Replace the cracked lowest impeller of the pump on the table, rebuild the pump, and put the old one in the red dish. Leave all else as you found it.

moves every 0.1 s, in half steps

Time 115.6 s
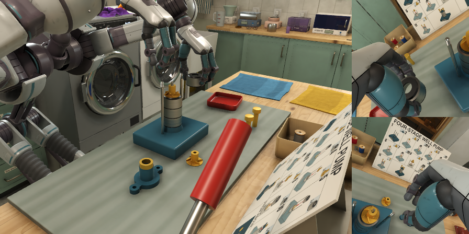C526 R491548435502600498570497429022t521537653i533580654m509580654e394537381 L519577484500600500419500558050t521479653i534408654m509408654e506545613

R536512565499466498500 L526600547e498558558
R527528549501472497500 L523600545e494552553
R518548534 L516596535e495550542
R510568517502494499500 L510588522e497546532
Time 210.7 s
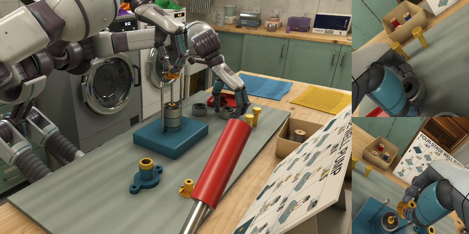C526 R498556448505600493582492443008t521545652i534571654m508574654e401539383 L549607488500600500419500558054t522480654i533405655m509405655e508563617

R500522500 L500500500t500501500i500501500m500502500
R500520500 Lt500490499i500505499m500504499
Lt501479496i499509498m500508497
R500504500 Lt502471494i499512497m500512496
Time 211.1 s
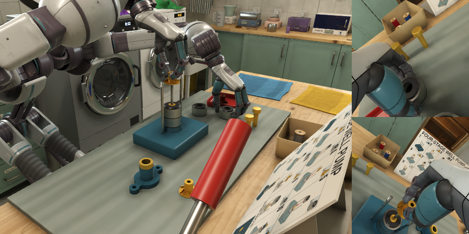C526 R498560448505600493582492443008t521545652i534571654m508574654e400541382 L549607488500600500419500558052t521479653i534407655m509407654e508563617

Li499512498
L500496500i499514498m499513497
L500474500
L500452500e497472499
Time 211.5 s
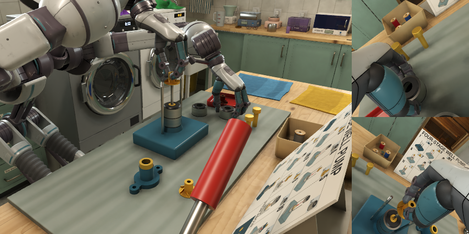C526 R498560447505600493582492443008t521545652i534571654m508574654e400541382 L549606488500600500419500558050t521478653i534407655m509407654e508562617

L500440500
L497448499
L499466498
hold
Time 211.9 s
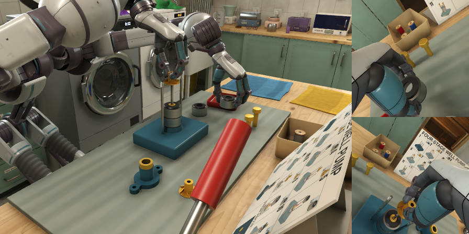C526 R498560447505600493582492443008t521545652i534571654m508574654e400541382 L549596488501600500419500558050t521478653i534407655m508408654e507557617

hold
hold
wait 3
R498498501
hold
